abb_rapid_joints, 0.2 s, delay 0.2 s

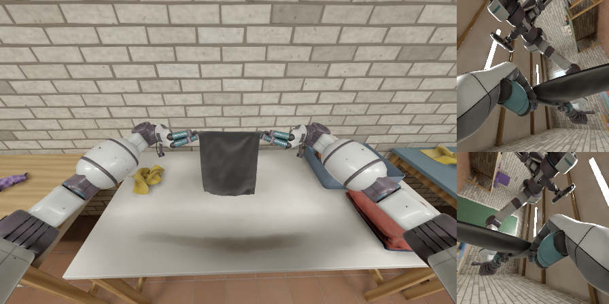R joints 66 42 -43 81 -16 86 24, 688 -124 1182, 22 97 8, -91 18 39, 0, tips 20 47 152, 25 69 153, 9 56 81. L joints 67 41 -45 80 -15 87 23, 689 106 1183, 20 -98 8, 91 15 -38, 0, tips 20 -48 152, 24 -70 154, 9 -56 81. Torso joints 516. Base. Head 0 38. Camera 176 0 1502, 79 0 -62, 0 -100 0
T_ROB_R: MoveAbsJ [65.5,41.8,-43.4,80.7,-15.8,86.5,23.7], vmax, fine, tool0;
T_ROB_R: g_MoveTo 0.0;
T_ROB_R: Set_thumb [19.7,47.5,151.9];
T_ROB_R: Set_index [24.7,68.8,153.5];
T_ROB_R: Set_middle [8.6,55.6,81.1];
T_ROB_L: MoveAbsJ [67.0,40.6,-45.5,80.2,-15.4,86.5,22.9], vmax, fine, tool0;
T_ROB_L: g_MoveTo 0.0;
T_ROB_L: Set_thumb [20.4,-48.2,151.9];
T_ROB_L: Set_index [24.5,-70.2,153.6];
T_ROB_L: Set_middle [8.8,-55.6,81.2];
Set_torso [516.3];
Set_base [0.0,0.0,0.0];
Set_head [-0.1,38.0];

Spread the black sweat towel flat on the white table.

T_ROB_R: MoveAbsJ [60.4,45.1,-44.1,86.6,-4.8,72.9,35.8], vmax, fine, tool0;
T_ROB_R: Set_thumb [21.7,50.1,151.3];
T_ROB_R: Set_index [24.5,67.3,153.0];
T_ROB_R: Set_middle [8.6,55.6,81.0];
T_ROB_L: MoveAbsJ [62.0,43.5,-45.6,85.6,-5.5,73.6,36.0], vmax, fine, tool0;
T_ROB_L: Set_thumb [21.9,-50.2,151.4];
T_ROB_L: Set_index [24.3,-68.8,153.0];
Set_base [0.1,-0.1,0.0];
